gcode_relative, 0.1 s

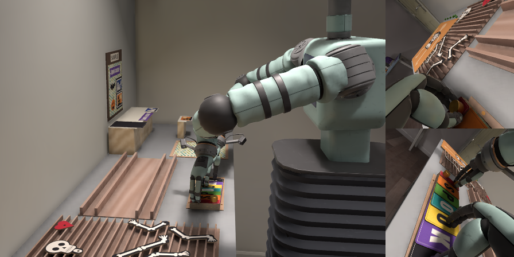R 364 -61 16, 3 6 -100, 40 92 7, 60, tips 13 3 105, 20 76 106, 5 76 105. L 392 111 31, -1 0 -100, -11 -99 0, 14, tips 12 -27 104, 20 -55 105, 5 -52 105. Base. Camera 317 1202 505, 8 -97 -25, -100 -9 2

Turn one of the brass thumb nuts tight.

T1 G91 G1 X0.0 Y0.0 Z0.0 A0.0 B0.0 C0.0 S60.1
T2 G91 G1 X0.3 Y-0.8 Z0.0 A0.0 B0.0 C0.0 S13.7
T2 M100 (thumb) -1.0 1.2 -0.8
T2 M100 (index) 0.1 -3.0 0.0
T2 M100 (middle) -0.3 -2.4 0.7
